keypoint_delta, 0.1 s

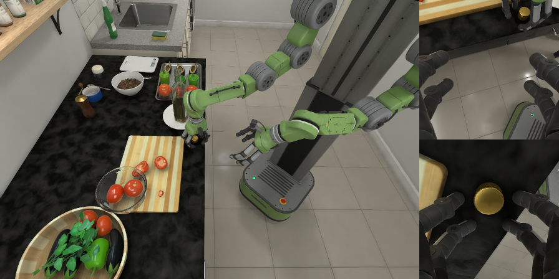R -31 777 597, 0 100 0, 89 0 46, 53, tips 18 -35 146, 18 34 146, -18 24 146, -18 -25 146. L 136 627 458, -64 74 19, 29 0 96, 89, tips 19 53 146, 18 -53 146, -18 -53 146, -18 53 146. Camera 791, 3 79 62, 100 -4 0

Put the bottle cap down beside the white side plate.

R500498500496500498504500502t500503500i500506500m500509500r500492500 Lt500500500i500499500m500500500r500500500
